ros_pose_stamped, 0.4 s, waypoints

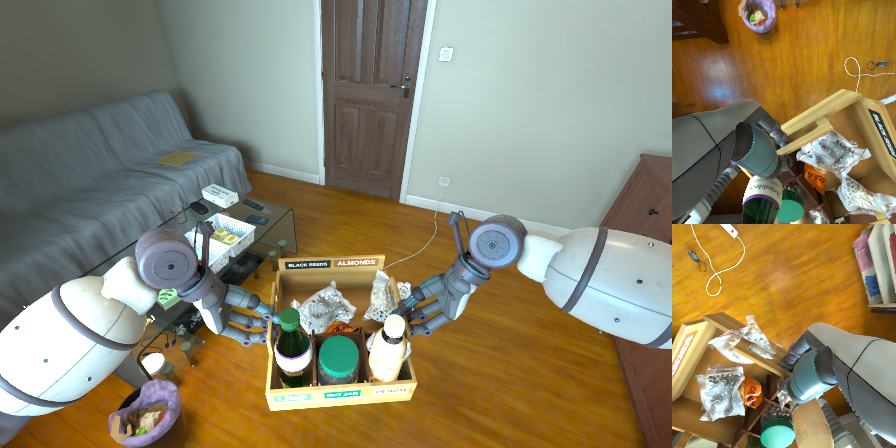R 574 -64 1003, -21 85 -48, 9 -47 -88, 4, tips 21 52 151, 29 75 154, 5 78 154. L 518 198 1006, 19 -86 -47, 11 -46 88, 6, tips 22 -49 152, 31 -74 153, 5 -76 153. Base. Head 8 36. Camera 146 14 1541, 80 11 -59, 14 -99 0
right_pose: {position: {x: 0.5735, y: -0.0638, z: 1.0033}, orientation: {x: -0.854, y: -0.092, z: 0.067, w: 0.507}}
right_gripper: {position: 0.0037}
right_thumb: {thumb_x: 0.0205, thumb_y: 0.0524, thumb_z: 0.1511}
right_index: {index_x: 0.0293, index_y: 0.0752, index_z: 0.1539}
right_middle: {middle_x: 0.0052, middle_y: 0.0779, middle_z: 0.1538}
left_pose: {position: {x: 0.5184, y: 0.1978, z: 1.0065}, orientation: {x: 0.852, y: 0.094, z: 0.055, w: 0.511}}
left_gripper: {position: 0.0056}
left_thumb: {thumb_x: 0.0221, thumb_y: -0.0488, thumb_z: 0.1523}
left_index: {index_x: 0.0311, index_y: -0.0738, index_z: 0.1534}
left_middle: {middle_x: 0.0053, middle_y: -0.0759, middle_z: 0.1534}
base: {forward: 0.0000, left: 0.0000, turn_left: 0.000}
head: {pan: 0.141, tilt: 0.627}

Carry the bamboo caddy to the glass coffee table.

right_pose: {position: {x: 0.5748, y: -0.0692, z: 1.0092}, orientation: {x: -0.853, y: -0.088, z: 0.068, w: 0.510}}
right_gripper: {position: 0.0000}
right_thumb: {thumb_x: 0.0269, thumb_y: 0.0784, thumb_z: 0.1391}
right_index: {index_x: 0.0290, index_y: 0.0545, index_z: 0.1453}
right_middle: {middle_x: 0.0055, middle_y: 0.0649, middle_z: 0.1488}
left_pose: {position: {x: 0.5173, y: 0.2004, z: 1.0121}, orientation: {x: 0.851, y: 0.096, z: 0.057, w: 0.514}}
left_gripper: {position: 0.0003}
left_thumb: {thumb_x: 0.0285, thumb_y: -0.0729, thumb_z: 0.1422}
left_index: {index_x: 0.0294, index_y: -0.0528, index_z: 0.1444}
left_middle: {middle_x: 0.0061, middle_y: -0.0628, middle_z: 0.1475}
base: {forward: 0.0036, left: 0.0011, turn_left: 0.023}
